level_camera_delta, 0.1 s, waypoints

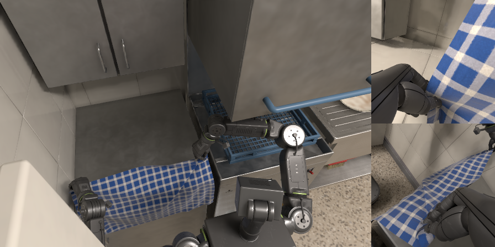R 65 983 637, 19 97 17, -87 24 -43, 0, tips 12 36 104, 18 43 106, 4 44 106, -11 38 102, -23 39 92. L -457 984 495, -63 74 24, 17 44 -88, 0, tips 13 -38 104, 18 -43 106, 4 -37 104, -11 -38 102, -23 -40 92. Camera 1188, -1 76 65, 100 1 0

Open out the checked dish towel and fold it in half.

R490508539505500499500t507539473i497478488m500486492r500501500l500501500 L491508539498500500501t507462472i497526486m501510493r500500500l500500500
